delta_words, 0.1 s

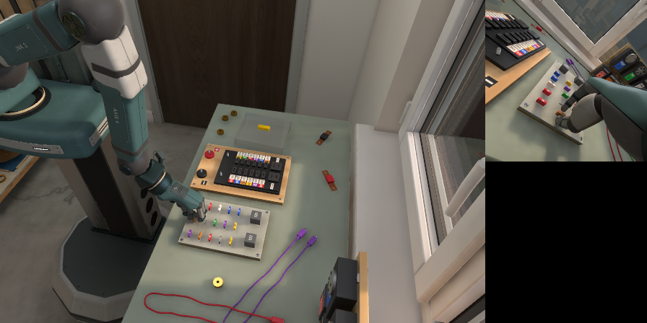R -135 804 541, 8 100 -3, 93 -9 -35, 4, tips 15 33 124, 16 61 126, 6 44 75. Base. Camera 1533, 0 73 68, 100 1 0

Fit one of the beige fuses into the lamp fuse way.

R down 1 tipaway 0 open 3t501497501i500501500m500500500 B500500500
